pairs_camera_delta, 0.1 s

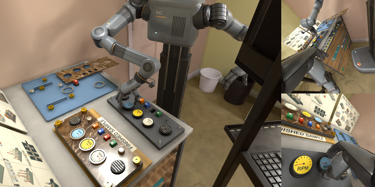R -61 48 933, -2 80 60, -99 6 -11, 53, tips 16 12 124, 27 81 125, 6 81 125, -13 42 58. L 489 -49 963, -1 80 60, 100 -4 7, 96, tips 17 13 122, 29 -106 123, 6 -107 125, -18 -107 121. Base. Camera 1533, 1 -80 -60

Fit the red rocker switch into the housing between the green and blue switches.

R: position x=+0 y=-13 z=-10 grip=+4 thumb thumb_x=+0 thumb_y=-2 thumb_z=+0 index index_x=+0 index_y=+2 index_z=+0 middle middle_x=+0 middle_y=+2 middle_z=+0 ring ring_x=+0 ring_y=-2 ring_z=+6 | L: position x=+0 y=+0 z=+0 | base forward=+0 left=+0 turn_left=+0.0
